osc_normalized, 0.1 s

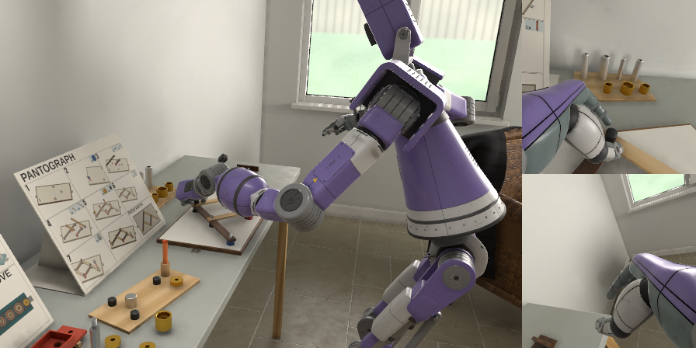R 395 -483 1001, 79 21 -58, 25 -97 0, 19, tips 15 23 124, 15 71 126, 7 44 74, -10 40 66. L 628 114 872, 15 -69 -71, -98 -21 0, 18, tips 16 -24 124, 15 -70 125, 6 -43 71, -10 -41 64. Base. Camera -103 1367 1422, 36 -88 -30, -92 -39 4

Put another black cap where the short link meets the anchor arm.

[0.000, 0.000, 0.000, 0.000, 0.000, 0.000, 0.61, 0.000, 0.000, 0.000, 0.000, 0.000, 0.000, 0.000, 0.000, 0.000, 0.000, 0.000, 0.000, -0.003, 0.010, 0.020, 0.000, 0.000, 0.000, 0.65, 0.000, 0.000, 0.000, 0.001, 0.006, -0.002, 0.002, 0.001, 0.007, 0.000, 0.000, 0.000, 0.000, 0.000, 0.000]
